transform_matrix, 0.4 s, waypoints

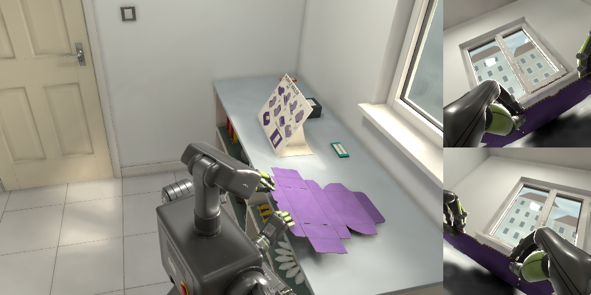R 437 182 869, 89 27 -38, 38 6 92, 0, tips 14 39 124, 22 53 124, 4 51 124, -12 48 121, -28 51 109. L 490 346 869, 73 -57 -38, -33 20 -92, 0, tips 16 -38 124, 22 -51 126, 4 -51 123, -12 -49 121, -28 -49 109. Base. Camera -291 -613 1905, 41 72 -56, 87 -49 1
right matrix: -0.271 0.377 0.886 0.437 0.961 0.056 0.270 0.182 0.053 0.925 -0.377 0.869; gripper: 0.000; thumb: 0.014 0.039 0.124; index: 0.022 0.053 0.124; middle: 0.004 0.051 0.124; ring: -0.012 0.048 0.121; little: -0.028 0.051 0.109
left matrix: -0.598 -0.331 0.730 0.490 -0.800 0.198 -0.566 0.346 0.043 -0.923 -0.383 0.869; gripper: 0.000; thumb: 0.016 -0.038 0.124; index: 0.022 -0.051 0.126; middle: 0.004 -0.051 0.123; ring: -0.012 -0.049 0.121; little: -0.028 -0.049 0.109
base: 0.000 0.000 0.000

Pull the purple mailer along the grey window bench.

right matrix: -0.271 0.375 0.887 0.436 0.961 0.058 0.270 0.182 0.050 0.925 -0.376 0.810; gripper: 0.001; thumb: 0.012 0.064 0.113; index: 0.020 0.038 0.118; middle: 0.004 0.047 0.121; ring: -0.011 0.044 0.118; little: -0.027 0.051 0.109
left matrix: -0.596 -0.332 0.731 0.489 -0.802 0.198 -0.564 0.347 0.042 -0.922 -0.384 0.809; thumb: 0.015 -0.064 0.113; index: 0.019 -0.032 0.117; middle: 0.004 -0.046 0.121; ring: -0.011 -0.046 0.119; little: -0.027 -0.049 0.109
